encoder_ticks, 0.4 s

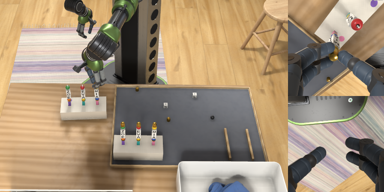R joints -21 -12 37 14 -63 10, 73 -199 641, 0 -1 -100, 100 0 0, 27, tips 0 -23 145, 12 22 147, -12 22 147. L joints 22 25 66 35 -113 62, 562 358 986, 0 0 -100, -22 -98 0, 4, tips 0 11 145, 12 -10 146, -12 -11 146. Torso joints 819. Base. Camera 1330 1181 2102, -54 -42 -73, -63 78 2
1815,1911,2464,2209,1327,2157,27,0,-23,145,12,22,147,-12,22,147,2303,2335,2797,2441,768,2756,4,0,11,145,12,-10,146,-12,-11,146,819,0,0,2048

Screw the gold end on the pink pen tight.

1815,1911,2465,2209,1327,2157,27,0,-23,146,12,21,147,-12,21,147,2319,2261,2909,2503,964,3081,12,0,14,145,12,-14,146,-12,-14,147,819,0,0,2048
